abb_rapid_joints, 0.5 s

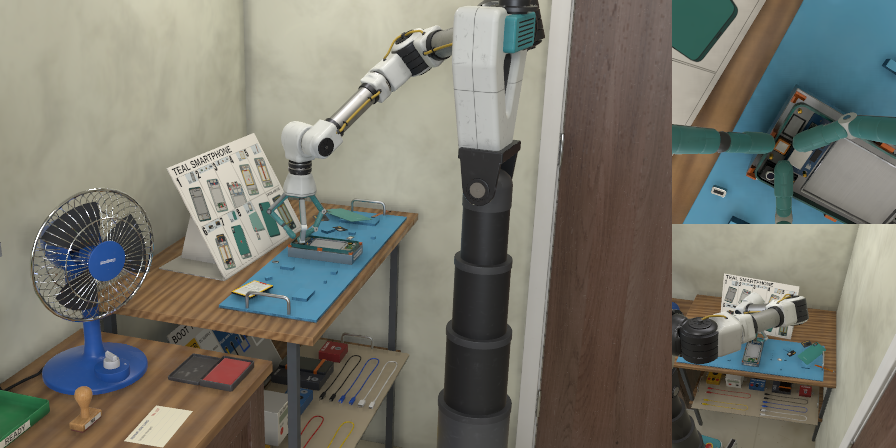R joints 74 36 -116 94 70 -57 -120, 552 -181 22, 3 -1 -100, -99 -14 -3, 17, tips 0 -15 167, 13 7 167, -13 7 167. Torso joints 547. Base. Camera -507 1681 809, 43 -84 -32, -89 -46 1
MoveAbsJ [74.2,35.9,-115.6,93.9,69.5,-57.2,-120.3], vmax, fine, tool0;
g_MoveTo 17.5;
Set_thumb [0.0,-15.0,167.2];
Set_index [13.4,7.2,167.2];
Set_middle [-13.2,7.4,167.5];
Set_torso [546.9];
Set_base [0.0,0.0,0.0];

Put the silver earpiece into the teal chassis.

MoveAbsJ [75.5,36.8,-115.2,95.8,70.0,-58.5,-120.0], vmax, fine, tool0;
g_MoveTo 17.8;
Set_thumb [0.0,-14.6,166.4];
Set_index [13.8,7.2,167.1];
Set_middle [-13.5,7.3,167.4];
Set_base [0.0,-0.1,0.0];
